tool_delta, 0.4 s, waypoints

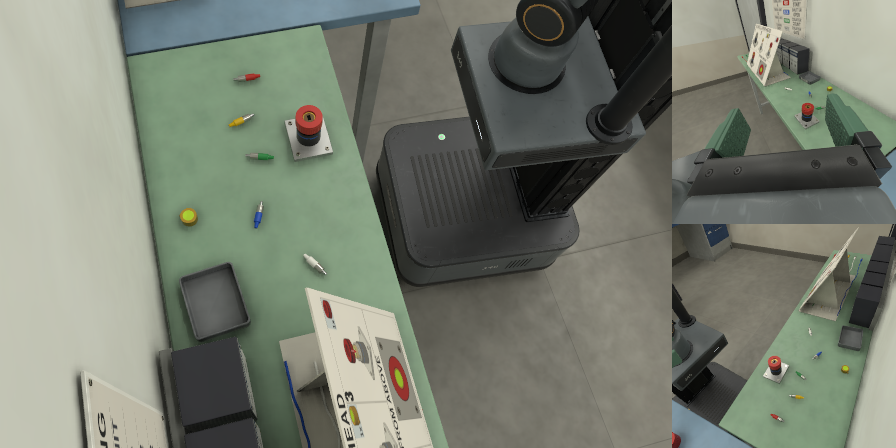R 139 730 806, -23 7 -97, -97 -12 23, 94. Camera 1009, 5 92 39, 100 -5 0

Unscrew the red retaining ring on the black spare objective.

R496503510500498501500
